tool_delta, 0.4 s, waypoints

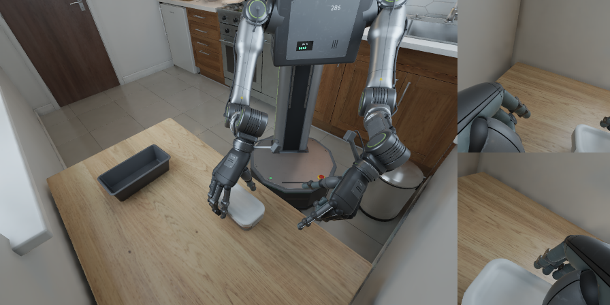R -13 604 440, 9 99 -10, -74 0 -67, 114, tips 18 -13 147, 25 124 148, 5 125 149, -15 125 145, -33 123 122. L 172 559 382, -70 68 22, 30 0 95, 83, tips 18 13 147, 18 -124 148, 8 -52 89, -12 -48 79, -26 -46 71. Camera 680, -5 67 74, 100 7 0

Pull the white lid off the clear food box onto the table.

R498500509500500500500t500500500i500500500m500500500r500500500 L500500500500500500499t500500500i500500501m500500501r500500500l500500500
